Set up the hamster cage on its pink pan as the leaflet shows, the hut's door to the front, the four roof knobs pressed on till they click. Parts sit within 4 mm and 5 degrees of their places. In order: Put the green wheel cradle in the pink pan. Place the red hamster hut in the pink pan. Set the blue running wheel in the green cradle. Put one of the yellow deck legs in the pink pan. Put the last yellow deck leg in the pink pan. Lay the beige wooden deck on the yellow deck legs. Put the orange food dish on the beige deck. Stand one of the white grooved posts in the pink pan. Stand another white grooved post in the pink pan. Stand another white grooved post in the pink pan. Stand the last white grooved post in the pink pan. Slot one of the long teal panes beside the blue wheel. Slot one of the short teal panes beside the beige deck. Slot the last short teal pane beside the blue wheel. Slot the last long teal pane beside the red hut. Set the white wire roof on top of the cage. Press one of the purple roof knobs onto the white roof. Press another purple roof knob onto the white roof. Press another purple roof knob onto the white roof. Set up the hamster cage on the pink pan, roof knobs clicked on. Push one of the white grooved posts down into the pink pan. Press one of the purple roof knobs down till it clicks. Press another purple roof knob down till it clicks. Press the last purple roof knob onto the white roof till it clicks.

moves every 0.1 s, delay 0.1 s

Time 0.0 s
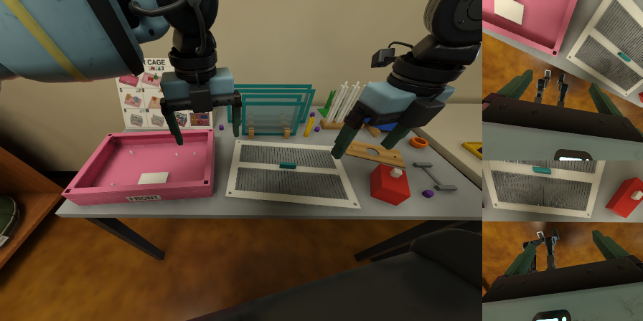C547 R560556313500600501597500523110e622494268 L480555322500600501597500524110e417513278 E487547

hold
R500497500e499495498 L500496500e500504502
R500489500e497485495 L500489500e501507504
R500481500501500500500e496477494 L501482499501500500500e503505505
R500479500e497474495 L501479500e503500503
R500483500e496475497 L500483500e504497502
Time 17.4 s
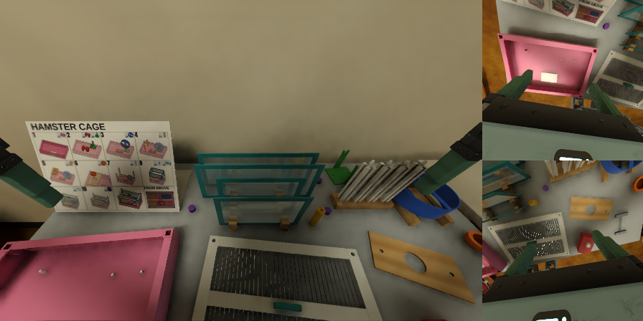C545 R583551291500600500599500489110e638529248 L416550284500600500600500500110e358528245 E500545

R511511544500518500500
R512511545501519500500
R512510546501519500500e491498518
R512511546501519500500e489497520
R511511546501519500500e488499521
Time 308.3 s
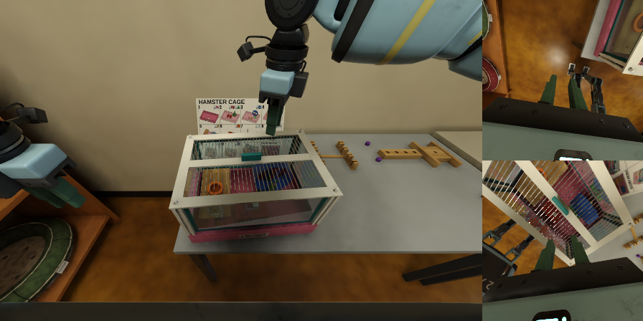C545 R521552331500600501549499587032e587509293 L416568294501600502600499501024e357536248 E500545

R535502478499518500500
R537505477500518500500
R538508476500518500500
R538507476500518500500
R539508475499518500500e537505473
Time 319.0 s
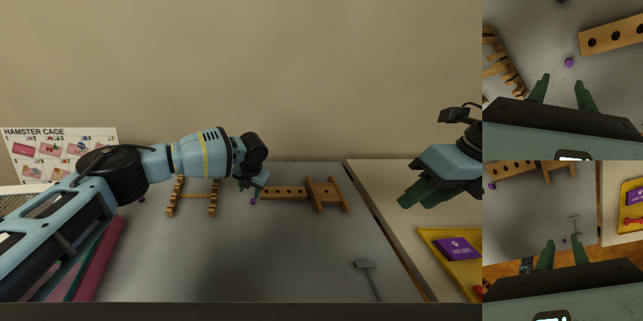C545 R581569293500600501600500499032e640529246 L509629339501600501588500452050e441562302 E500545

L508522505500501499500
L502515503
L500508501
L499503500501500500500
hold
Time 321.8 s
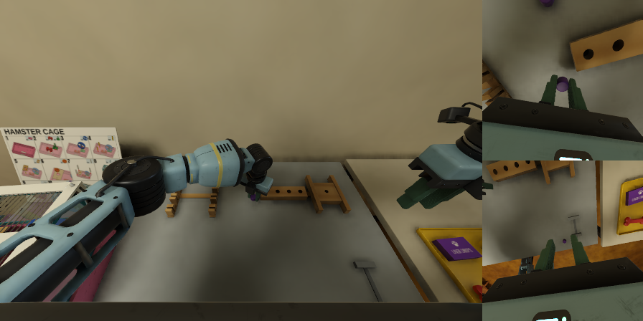C545 R581569293500600501600500499032e640529246 L511633340501600502587500451022e444563302 E500545

L500448499
L500447500
L500447500e498471504
L500447500e499469503
L500447501e501471502
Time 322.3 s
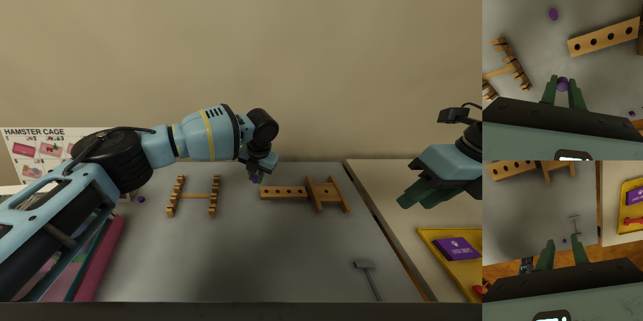C545 R581569293500600501600500499032e640530246 L511604340502600501587499451022e441548304 E500545

L500449501e501473500
L501451500
L501461500
L500474500
L500487500
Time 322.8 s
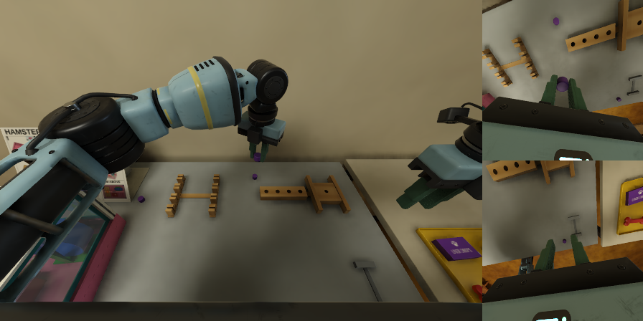C545 R581569293500600501600500499032e640530246 L511581340502600501587499451022e443536304 E500545

hold
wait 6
B500501500
B498503500
B496506500
L499500499 B494509500
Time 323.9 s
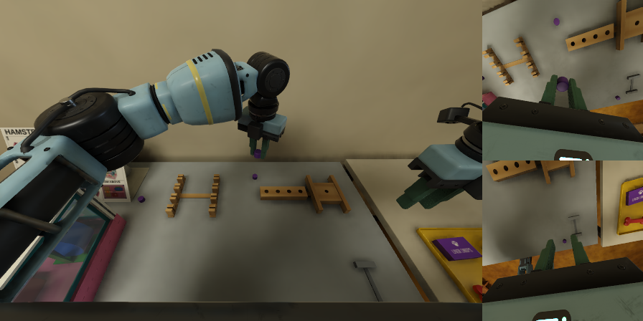C545 R581569293500600500600500499032e639529245 L511580340501600501587499451022e442536303 E500545

B493512500
B491516500
B489519500
B488521500
B486523500
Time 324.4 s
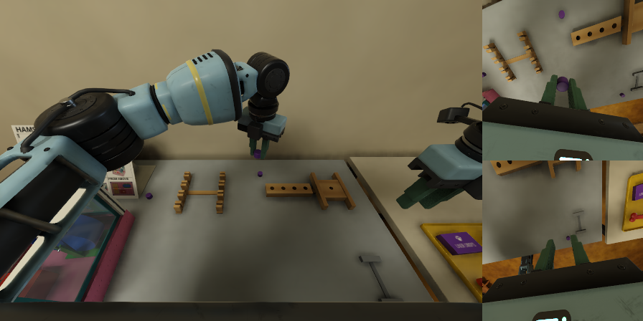C545 R581569293500600500600500499032e639529245 L511580340501600501587499451022e441536303 E500545

B485526500
B483528500
B482530500
B481532500
B480534500
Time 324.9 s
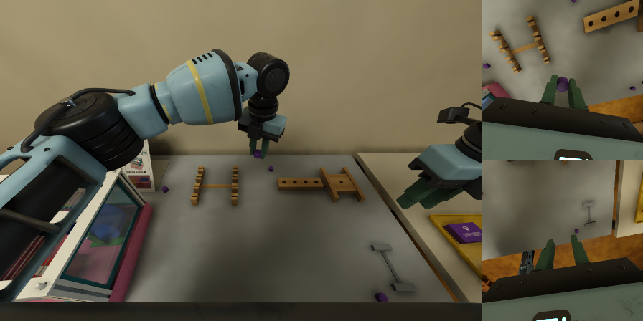C545 R581569293500600500600500499032e638530245 L511580340501600501587499451022e441536303 E500545

B479535500
B479537500
B478538500
B477538500
B477538500
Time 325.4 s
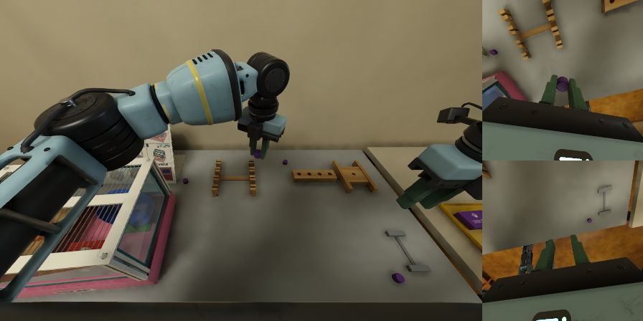C545 R581569293500600500600500499032e638530244 L511580340502600501587499451022e441536303 E500545

B477539500
B477539500
B477539500
B478538500
B478537500
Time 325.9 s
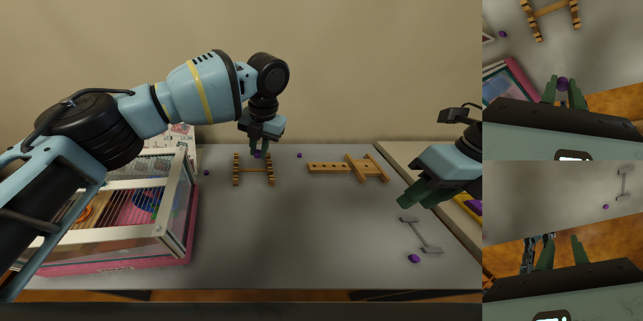C545 R581569293500600501600500499032e638530245 L511580340502600501587499451022e441536303 E500545

B479536500
B479535500
B480533500
B481532500
B483530500
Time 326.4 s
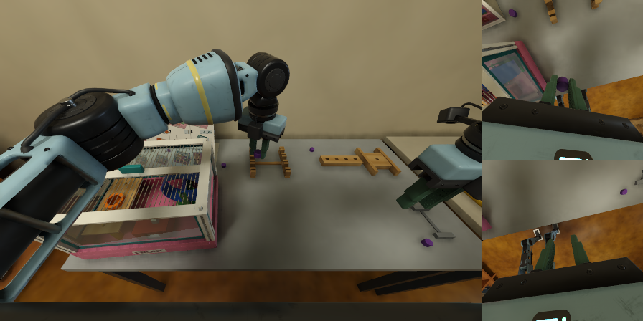C545 R581569293500600501600500499032e639530245 L511580340502600501587499451022e441536303 E500545

B484528500
B485525500
B487522500
B488520500
B490517500
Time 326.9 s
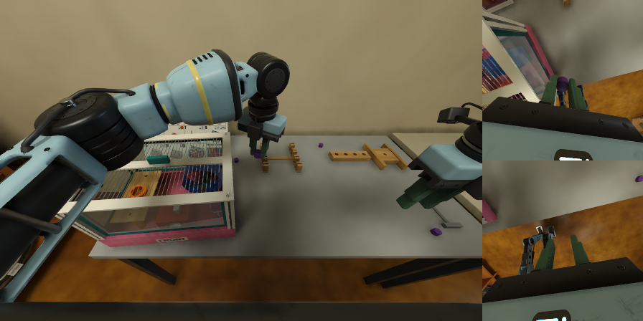C545 R581569293500600501600500499032e639530245 L511580340502600501587499451022e442536304 E500545

B492514500
B493511500
B495508500
B497505500
hold
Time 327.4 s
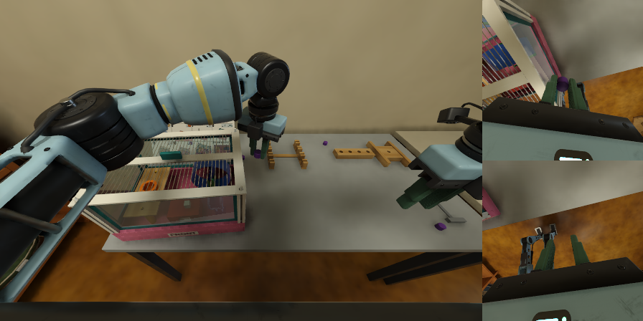C545 R581569293500600501600500499032e640530246 L511580340502600501587499451022e443536304 E500545

hold
hold
hold
hold
L496492501
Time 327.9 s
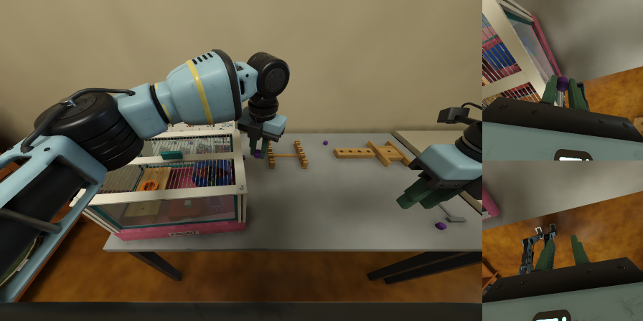C545 R581569293500600501600500499032e640529246 L511580340502600501587499451022e443536304 E500545

L490484503
L474486507
L459493510500499500500
L451497512
L449498513499499500500e461499497
